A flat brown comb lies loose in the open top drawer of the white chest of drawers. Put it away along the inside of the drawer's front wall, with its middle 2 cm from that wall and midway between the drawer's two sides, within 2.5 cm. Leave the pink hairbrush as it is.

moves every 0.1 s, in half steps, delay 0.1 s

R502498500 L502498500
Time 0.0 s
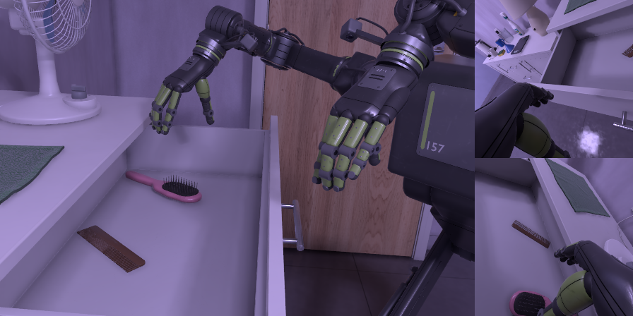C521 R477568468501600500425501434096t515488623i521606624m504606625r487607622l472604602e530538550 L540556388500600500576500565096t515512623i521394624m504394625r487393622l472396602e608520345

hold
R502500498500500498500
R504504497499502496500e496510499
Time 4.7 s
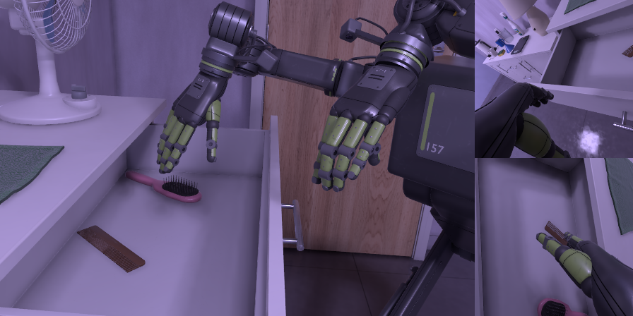C521 R489571441514593534430534437044t577582586i527644597m504638617r485629612l465611598e505537514 L540556388500600500576500565096t515512623i521394624m504394625r487393622l472396602e608520346

Rt511479505m498484508r495484508l494486507
Rt508475507m499483507r497483506l496485505
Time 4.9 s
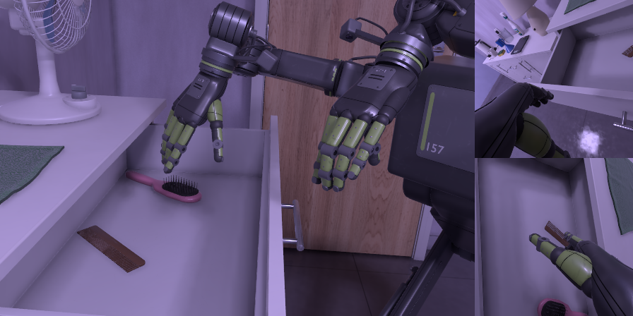C521 R489571441514593534430534437050t584572589i527644597m503630621r484620617l462602603e505537514 L540556388500600500576500565096t515512623i521394624m504394625r487393622l472396602e608520346

Rt505474508m502483506r499483505l497485504
Rt503472507m502483505r501483504l499485504
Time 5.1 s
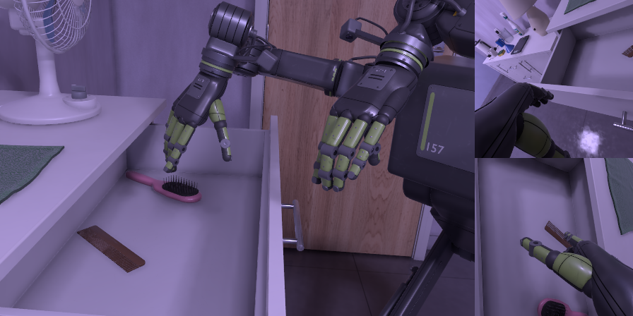C521 R489571441514593534430534437061t591554594i527644597m502616627r481607622l458591607e505537514 L540556388500600500576500565096t515512623i521394624m504394625r487393622l472396602e608520346

Rt499473507m502482503r502483503l502486502
Rt496475507m501482502r502483501l504486502
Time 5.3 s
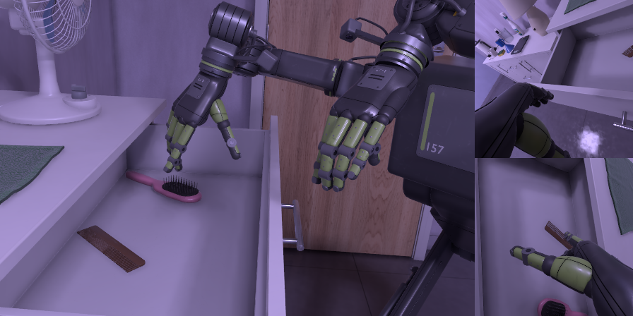C521 R489571441514593534430534437072t592537599i527644597m504605630r481596625l457582610e505537514 L540556388500600500576500565096t515512623i521394624m504394625r487393622l472396602e608520346

Rt494474505m500482501r503483500l505487501
Rt491473504m500483500r503484499l505487499
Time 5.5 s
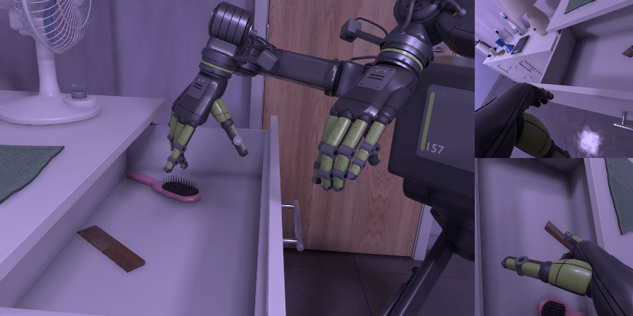C521 R489571441514593534430534437080t590525602i527644597m504596631r483588625l460574610e505537514 L540556388500600500576500565096t515512623i521394624m504394625r487393622l472396602e608520346

R497504496502500500500t490472502m500483498r502484498l505487499
R487518492504500501500t491480502m500483497r502484497l505487498
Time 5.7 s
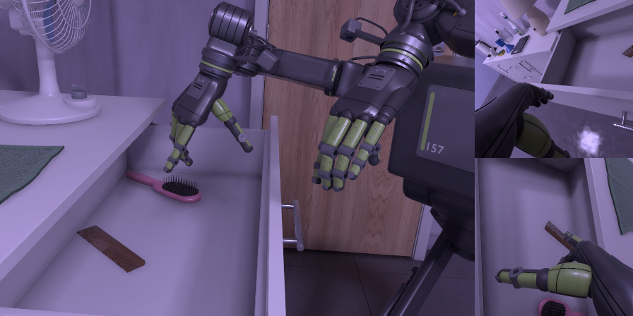C521 R489571441514593534430534437093t584505606i527644597m504582631r485575625l464564610e505537513 L540556388500600500576500565096t515512623i521394624m504394625r487393622l472396602e608520346

R477532486508498501500t490488503m500483496r502485496l504487497
R468542479510498498500t486494506m500484495r502485495l505488496
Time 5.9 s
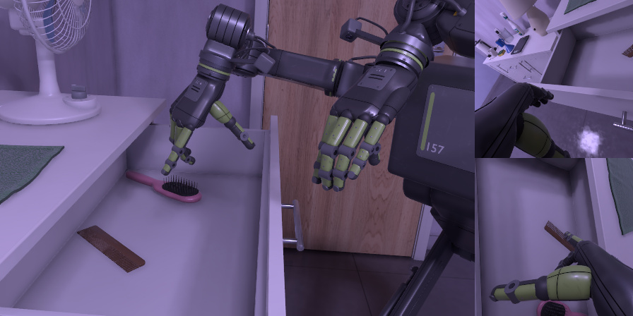C521 R488573440514592535430534438096t579493607i527644597m504574630r486567623l465558610e505537513 L540556388500600500576500565096t515512623i521394624m504394625r487393622l472396602e608520346

R462550478510500498500t484497507m501484494r502486494l505490495
R456558479508500501500t482497507m501485493r502486493l503490494
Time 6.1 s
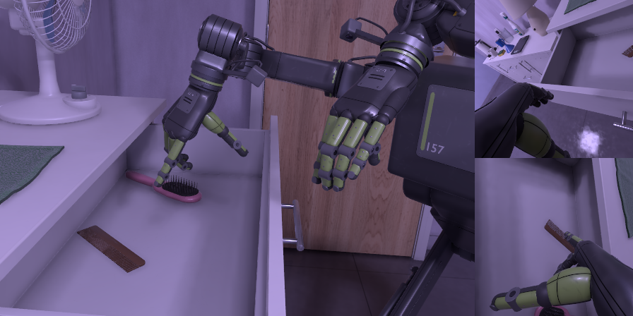C521 R483579437515591540431538439096t569488611i527644597m504561626r487555620l470549607e503539507 L540556388500600500576500565096t515512623i521394624m504394625r487393622l472396602e608520346

R455560483506498501500t482498507m500486492r502487492l502490494
R454562490506498501500t481499506m500486491r502488491l501490493
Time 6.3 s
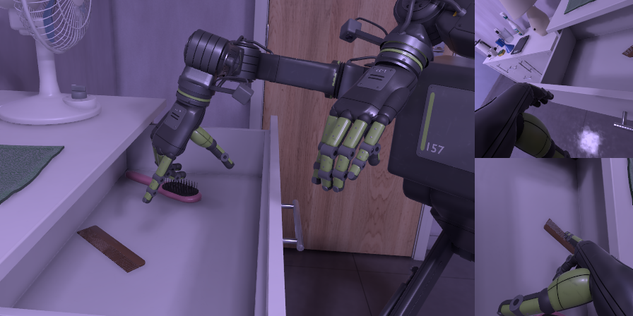C521 R478586435515589543431540440096t558487616i527644597m505551622r489546615l474546604e502541504 L540556388500600500576500565096t515512623i521394624m504394625r487393622l472396602e608520346

R459558495t481500505m500487490r501488490l501490493
R465550498t481500504m500488490r501489490l500491493
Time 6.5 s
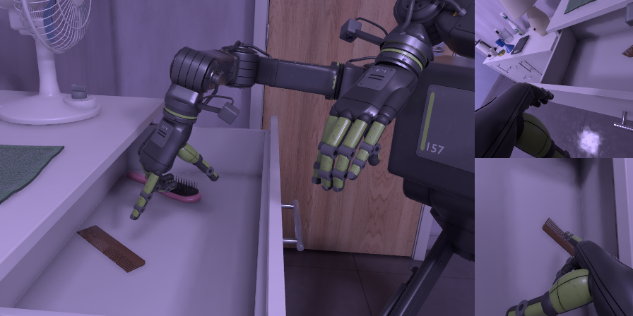C521 R474591435515588545431541441093t549486619i527644596m505544617r490540611l476543601e502543502 L540556388500600500576500565096t515512623i521394624m504394625r487393622l472396602e608520346

R474538500500500502500t481501503m500489489r501490489l499491492
R482528503t483501502m500490488r501491489l497491491
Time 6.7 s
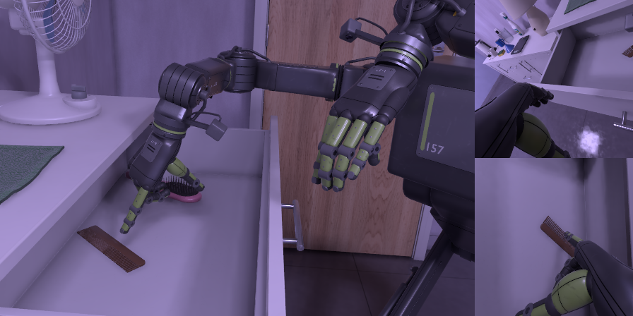C521 R470597434515588545431542441089t536486622i527644596m505536611r490533604l480536595e501545501 L540556388500600500576500565096t515512623i521394624m504394625r487393622l472396602e608520346

R490516502m501493490r501493489l496492491 L504498499
Rm500496492r501495491l496494492
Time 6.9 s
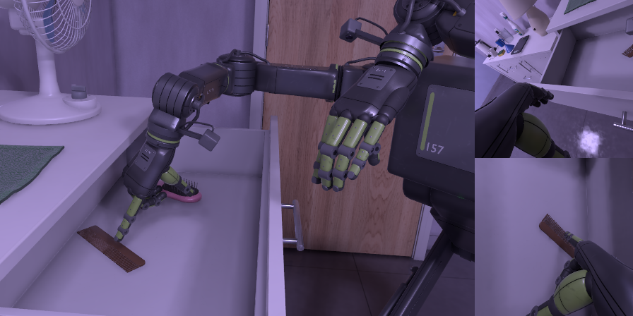C521 R467601435514588545431542441085t522487623i527644596m505528601r491526596l479529588e501547500 L540556388500600500576500565096t515512623i521394624m504394625r487393622l472396602e608520346

Rm500499494r501498493l497497494
Rm500500495r501499494l497499495
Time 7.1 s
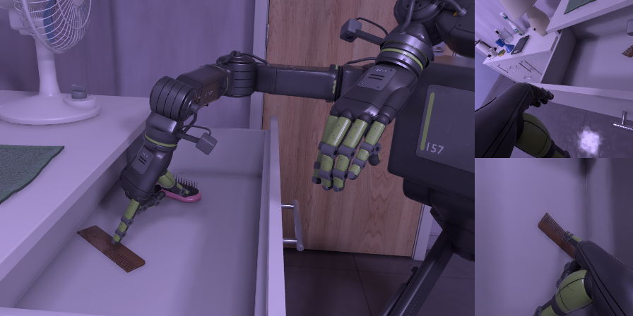C521 R467601435514588545431542441083t519487623i527644596m505526596r492523590l478525582e501547500 L540556388500600500576500565096t515512623i521394624m504394625r487393622l472396602e608520346

Rm500500495r500500495l497500496
R500498502m500500495r500500495l497500496
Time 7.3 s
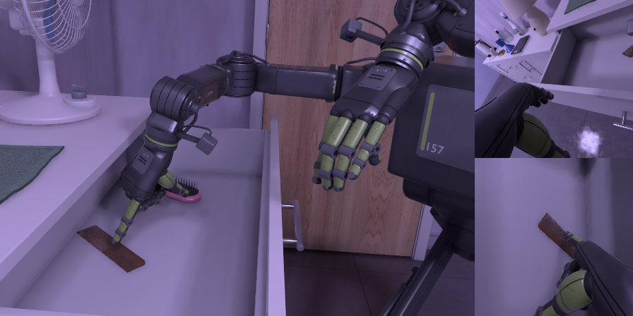C521 R467601435514588545431542441083t519487623i527644596m505526594r492523587l478525579e501547500 L540556388500600500576500565096t515512623i521394624m504394625r487393622l472396602e608520346

R499502504m500500495r500501495l498501496
R497504507m500501495r500501495l498501496
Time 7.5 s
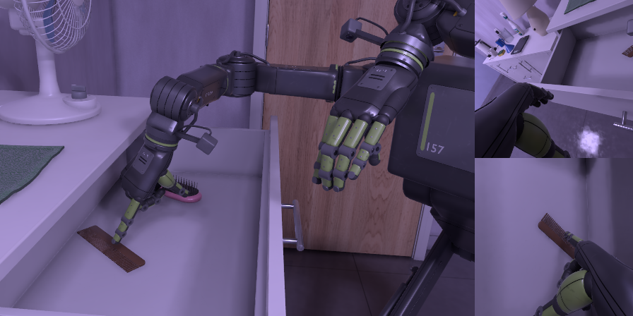C521 R467601435514588545431541441083t519487623i527644596m505526590r492523583l477525575e501547501 L540556388500600500576500565096t515512623i521394624m504394625r487393622l472396602e608520346

R497504507m500501495r500501496l498501496
R497504507m500501496r500501495l498501496
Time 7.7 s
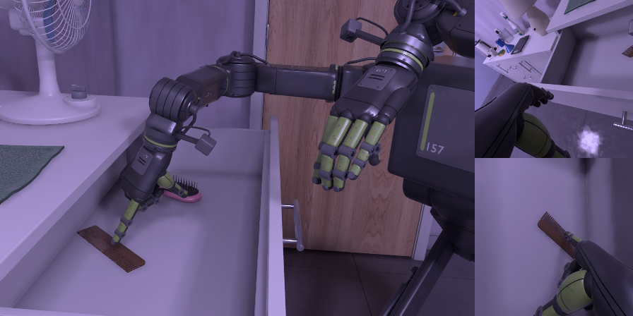C521 R466602436514588545431541441083t519487623i527644596m505526586r492524580l476525572e501547501 L540556388500600500576500565096t515512623i521394624m504394625r487393622l472396602e608520346

R495504507m500501496r500501496l498501496
R495504507m500502496r500502496l499501496
